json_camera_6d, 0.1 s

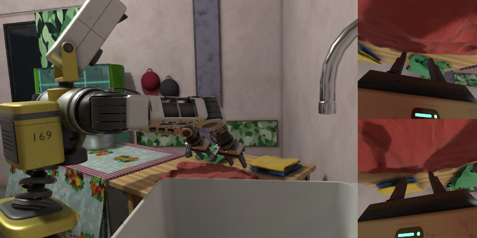R 253 193 1248, 46 72 52, -72 -5 69, 55. L 133 183 1368, 48 68 55, -72 -5 70, 55. Base. Camera 400, -5 -99 -12
{"right": {"position": [0.253, 0.193, 1.248], "rotation": [-0.527, 0.692, -0.493, -0.717, -0.051, 0.695], "gripper": 0.055}, "left": {"position": [0.133, 0.183, 1.368], "rotation": [-0.504, 0.729, -0.464, -0.715, -0.050, 0.697], "gripper": 0.055}, "base": [0.000, 0.000, 0.000]}

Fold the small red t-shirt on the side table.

{"right": {"position": [0.242, 0.176, 1.238], "rotation": [-0.545, 0.652, -0.527, -0.723, -0.048, 0.689], "gripper": 0.050}, "left": {"position": [0.126, 0.166, 1.367], "rotation": [-0.518, 0.702, -0.488, -0.715, -0.043, 0.698], "gripper": 0.052}, "base": [0.000, 0.000, 0.000]}
